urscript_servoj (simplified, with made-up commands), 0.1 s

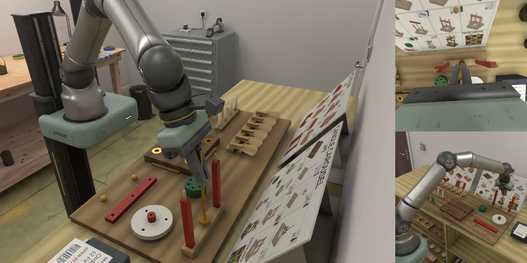R joints 16 42 -18 70 28 54 -40, 680 -268 1021, 34 3 -94, 0 -100 -3, 5. Torso joints 517. Base. Camera 903 -687 1381, -42 77 -48, 88 48 -1
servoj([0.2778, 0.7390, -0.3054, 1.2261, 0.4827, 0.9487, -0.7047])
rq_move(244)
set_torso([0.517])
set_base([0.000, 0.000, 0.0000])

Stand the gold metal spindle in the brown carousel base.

servoj([0.2758, 0.7110, -0.3129, 1.1949, 0.4661, 1.0046, -0.6814])
rq_move(255)
